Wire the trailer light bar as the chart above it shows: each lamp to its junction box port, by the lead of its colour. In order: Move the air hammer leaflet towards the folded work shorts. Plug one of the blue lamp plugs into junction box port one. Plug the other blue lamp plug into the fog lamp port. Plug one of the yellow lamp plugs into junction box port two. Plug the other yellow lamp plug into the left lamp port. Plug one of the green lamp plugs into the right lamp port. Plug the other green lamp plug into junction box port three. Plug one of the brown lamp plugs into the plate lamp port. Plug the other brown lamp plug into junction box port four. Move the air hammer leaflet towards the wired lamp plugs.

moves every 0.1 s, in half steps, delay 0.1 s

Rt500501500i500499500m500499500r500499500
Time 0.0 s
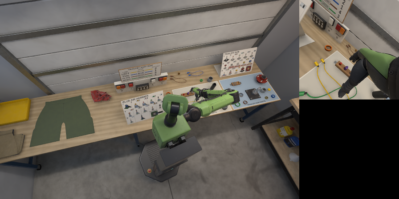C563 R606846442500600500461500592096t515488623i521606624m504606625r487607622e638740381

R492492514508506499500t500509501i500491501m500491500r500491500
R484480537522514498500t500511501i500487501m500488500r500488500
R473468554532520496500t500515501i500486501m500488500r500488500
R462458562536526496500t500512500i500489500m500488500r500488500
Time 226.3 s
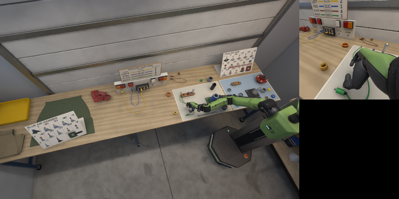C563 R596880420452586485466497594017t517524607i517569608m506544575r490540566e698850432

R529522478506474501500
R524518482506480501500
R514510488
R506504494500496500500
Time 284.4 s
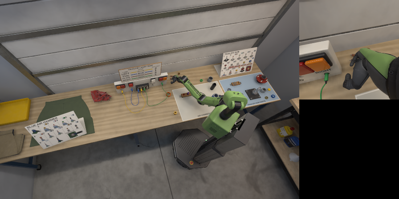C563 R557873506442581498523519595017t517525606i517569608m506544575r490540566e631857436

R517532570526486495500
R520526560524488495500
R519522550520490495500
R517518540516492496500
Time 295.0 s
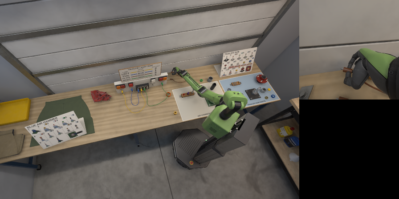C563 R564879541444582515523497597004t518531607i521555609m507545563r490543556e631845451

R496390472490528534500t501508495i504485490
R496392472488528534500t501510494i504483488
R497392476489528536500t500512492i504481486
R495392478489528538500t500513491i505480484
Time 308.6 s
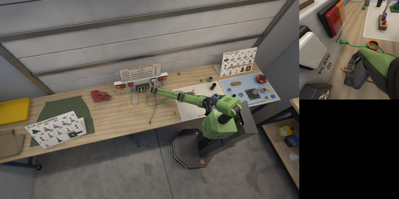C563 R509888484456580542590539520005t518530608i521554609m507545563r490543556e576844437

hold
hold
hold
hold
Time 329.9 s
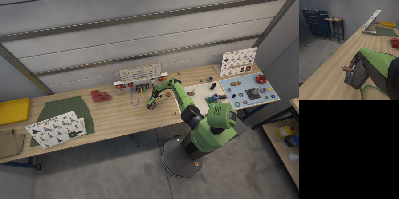C563 R503871417522587456407505465003t517533607i518558608m507545562r490543556e546770427

hold
B501500497
B505500490
B510500479
R500500500 B514500470
B518499461
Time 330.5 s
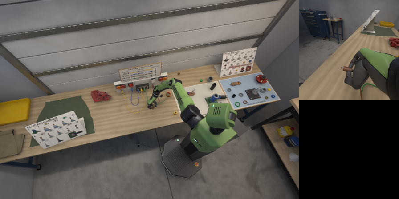C563 R504871419520587455406505467003t517533607i518558608m507545562r490543556e548770427

B522499452
R503500501 B526499445
B529498438
B532498431
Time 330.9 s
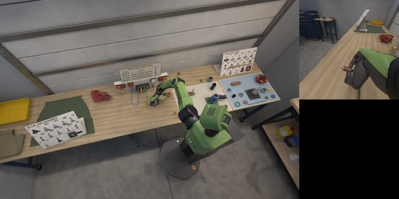C563 R510871427514587453402505480003t517533607i518558608m507545562r490543556e555770429

B534498427
B536497424
B538497418
R501500501 B539497417
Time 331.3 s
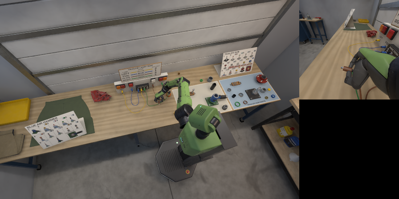C563 R520871435506587451400505498003t517533607i518558608m507545562r490543556e566770429

B539497417
B538497417
B537497419
B536497422
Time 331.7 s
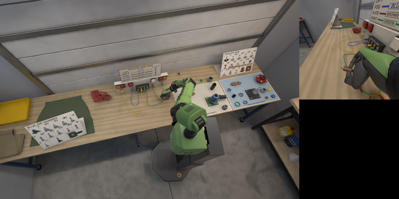C563 R535871444493587451403505523003t517533607i518558608m507545562r490543556e578770427

B535497426
B532497431
B529498438
R500500500 B526498446
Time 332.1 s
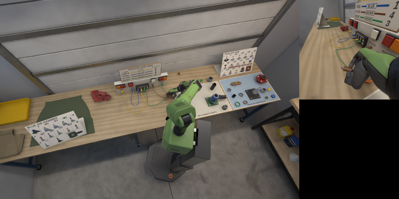C563 R553871449481587454412505547003t517533607i518558608m507545562r490543556e588770422

B523498452
R498500499 B519499460
B515499469
Rt502508496 B510499478
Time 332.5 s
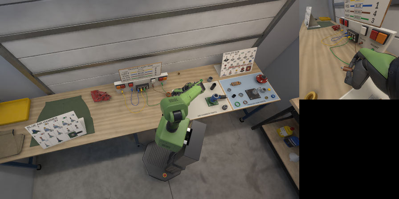C563 R563871450475587458419505559003t517533607i518558608m507545562r490543556e594770418

R500500500 B505499486
R500500500
hold
hold
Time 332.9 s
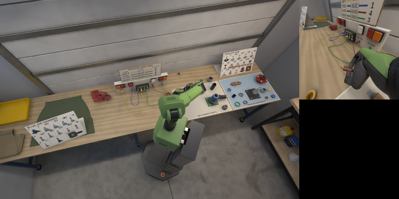C563 R565871450473587459422505562003t518533606i518558608m507545562r490543556e596770417

B500500500
hold
R489506502498506500500
R471518505496518499500
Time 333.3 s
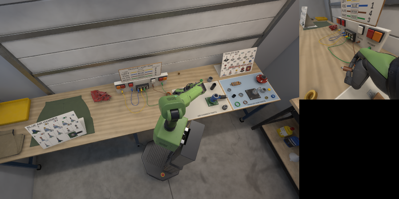C563 R565871450473587459422505562003t518533606i518558608m507545562r490543556e596770417

R450530508494530499500
R434536510492540499500
R420536509490546500500t501509495
R411534510488552502500t502510494i502490495
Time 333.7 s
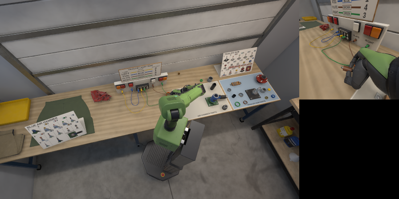C563 R556877451466585461436509576003t518533606i518558608m507545562r490543556e595774415

R407530510487554504500t501512493i502489494
R407522510487554504500t502514492i503487492
R410514508487554506500t501515491i503485491
R410508508487554508500t502517491i504484490
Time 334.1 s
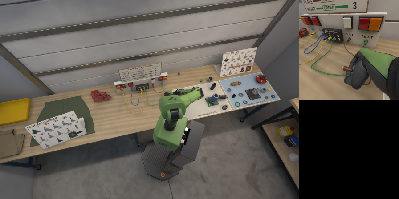C563 R536882454450581469468516593003t518534606i518558608m507545562r490543556e593782411

R414502509487554508500
R420498509487554508500
R427496513487554508500
R431492515489554508500
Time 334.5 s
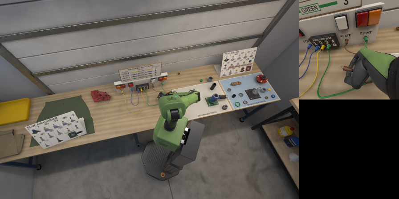C563 R517883456436575484505525597002t518534606i518558608m507545562r490543556e589791408

R436490518489554508500
R444492519489554508500
R452494523489554506500
R457498526489554502500t502512493i503487492
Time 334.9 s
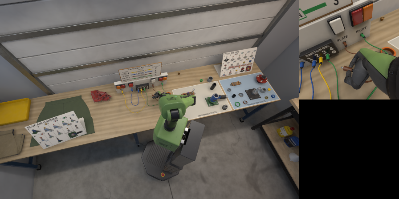C563 R504881460429570505540535585002t518534606i518558608m507545562r490543556e581800405

R463502529490554500500t501508496i502491495m500500499r500501499
R469508530488554498500t500506497i501492496
R473514528487552494500
R478518523487546492500t501508496i502490495m500500501r500499501
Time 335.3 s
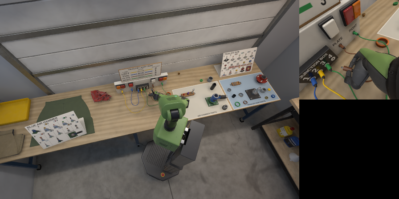C563 R496882467434570527568542560003t518534606i518558608m507545562r490544555e567809403

R483518518487540492500t501510495i502489494
R488518512487534490500
R491516509487528490500
R489514502489522492500t501506497i502492496
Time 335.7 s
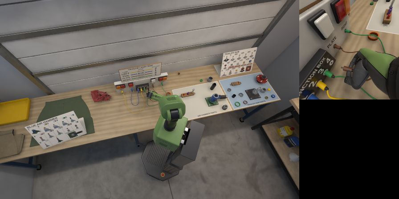C563 R493886471448577538585541532003t518534606i518558608m507545563r490543556e551814404

R494508501493514495500
R498504500
Rt500507497
hold
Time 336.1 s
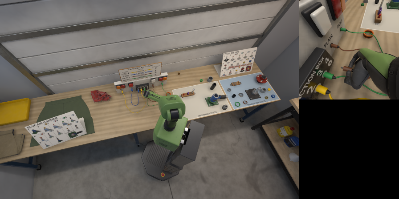C563 R492888472456581539590539520003t518534606i519558608m507545563r490543556e543814404

hold
hold
hold
hold
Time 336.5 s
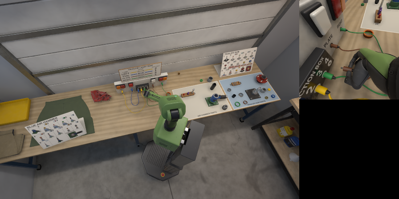C563 R492888472456581539590539521003t518534606i519558608m507545563r490543556e543814404

R500500502
hold
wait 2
R501496506500506498500
R500494514500510498500
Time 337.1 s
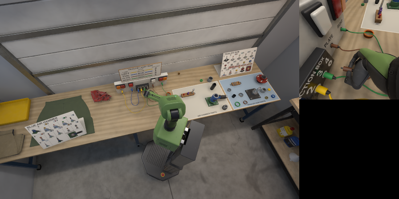C563 R492888472456581539590539521003t518534606i519558608m507545563r490543556e542814404

R497496522500508498500
R496500526
R494500527
R496500524
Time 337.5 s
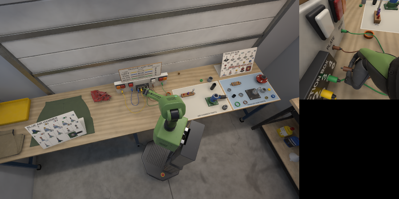C563 R491888477459581541591538516003t518534606i519558608m507545563r490543556e538813407

R497498520
R497498516
R496498514
R496500512
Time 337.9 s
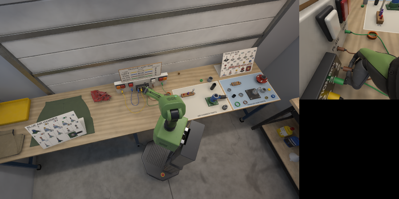C563 R490888481459581541591538516003t518534606i519558608m507545563r490543556e535812409

R496498512
R498498510
R496496510500500500500t503508496i501491494
R494496513t503509495i501489493
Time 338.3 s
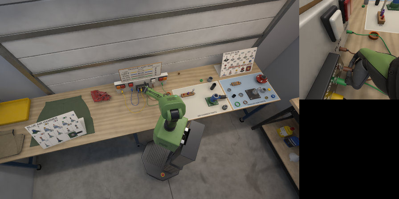C563 R490888483459582541591538516003t517534606i519558608m507545563r490543556e533811410

R491496517t503511494i501488492
R491496519t503513493i503487492
R493496521t503515492i503485491
R490496523t504516492i503483490
